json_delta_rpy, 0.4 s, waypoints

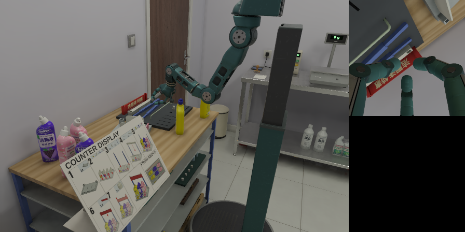R 581 -57 145, 71 13 -69, 62 36 70, 24, tips 0 -20 152, 17 10 152, -18 10 153. Base. Camera -140 1268 718, 37 -84 -41, -91 -41 2

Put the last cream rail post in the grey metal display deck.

{"arm": {"position": {"x": -0.6, "y": -56.9, "z": -10.6}, "rotation": {"roll": -11.0, "pitch": 10.4, "yaw": 20.3}, "thumb": {"thumb_x": 0.0, "thumb_y": -0.1, "thumb_z": 0.0}, "index": {"index_x": 0.0, "index_y": -0.2, "index_z": 0.0}, "middle": {"middle_x": -0.5, "middle_y": 0.4, "middle_z": 0.2}}, "base": {"forward": -0.1, "left": 0.0, "turn_left": 0.0}}
